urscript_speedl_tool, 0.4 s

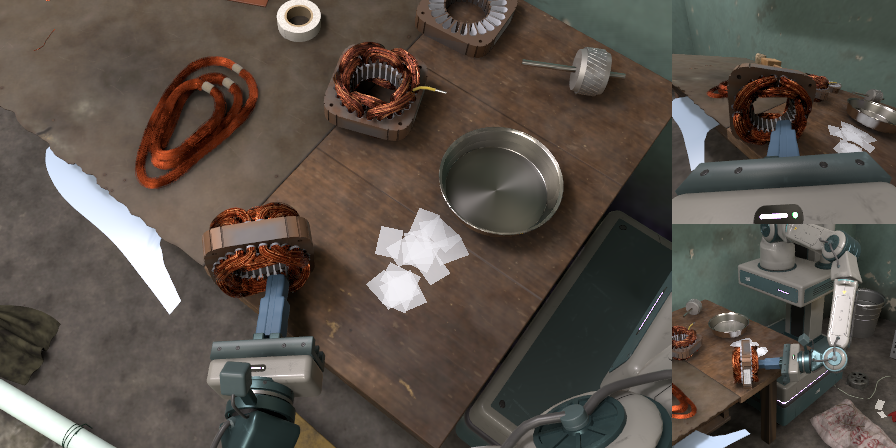R -69 735 273, 7 16 98, 96 -26 -2, 0. Camera 782, 0 90 43, 100 0 0

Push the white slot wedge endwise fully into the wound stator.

speedl(in_tool([0.002, -0.002, 0.005, 0.00, 0.00, 0.00]), a=5)
rq_move(247)
